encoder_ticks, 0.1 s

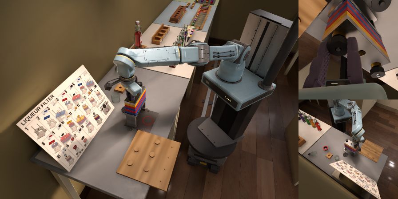R joints -15 70 -64 38 21 112 116, 757 -7 1059, -1 0 -100, 16 -99 0, 27. Torso joints 585. Base. Camera 1024 636 1689, -37 -62 -69, -87 50 1
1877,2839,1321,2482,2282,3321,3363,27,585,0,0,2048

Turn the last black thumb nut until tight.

1843,2852,1229,2529,2344,3336,3638,19,585,0,0,2048
